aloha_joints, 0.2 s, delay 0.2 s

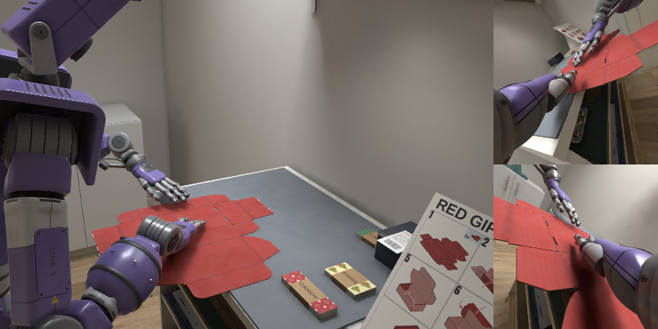R joints 13 31 -22 133 35 -50 -15, 352 -50 790, 20 24 -95, 62 72 31, 28, tips 55 104 74, 27 143 97, 4 151 105, -18 145 98. L joints 10 55 -3 119 89 -49 -53, 375 202 803, 14 -25 -96, -45 84 -28, 30, tips 55 -104 74, 27 -143 97, 5 -154 102, -18 -145 97. Torso joints 407. Base. Camera 40 -938 1411, 45 81 -37, 88 -48 2
[0.182, 0.953, -0.045, 2.081, 1.557, -0.847, -0.922, 0.31, 0.055, -0.104, 0.074, 0.027, -0.143, 0.097, 0.005, -0.154, 0.102, -0.018, -0.145, 0.097, 0.225, 0.547, -0.384, 2.316, 0.612, -0.876, -0.264, 0.29, 0.055, 0.104, 0.074, 0.027, 0.143, 0.097, 0.004, 0.151, 0.105, -0.018, 0.145, 0.098, 0.407, 0.000, 0.000, 0.000]

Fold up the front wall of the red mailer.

[-0.316, 0.905, 0.373, 2.148, 1.742, -0.888, -1.209, 0.31, 0.055, -0.104, 0.074, 0.027, -0.143, 0.097, 0.005, -0.154, 0.102, -0.018, -0.145, 0.098, 0.214, 0.542, -0.400, 2.266, 0.611, -0.821, -0.295, 0.30, 0.055, 0.104, 0.074, 0.027, 0.143, 0.097, 0.004, 0.154, 0.102, -0.018, 0.146, 0.096, 0.407, 0.000, 0.000, 0.000]
